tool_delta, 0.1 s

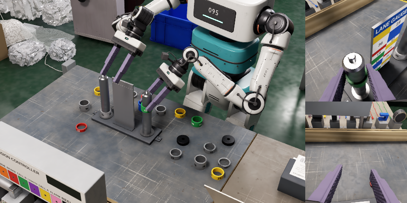R -154 899 1307, -49 71 -51, -72 0 69, 62. L -17 1023 1294, -65 70 -30, -42 0 91, 45. Base. Camera 1187, 0 62 79, 100 -1 0

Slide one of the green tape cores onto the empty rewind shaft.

R500500500 L465500533500500500494
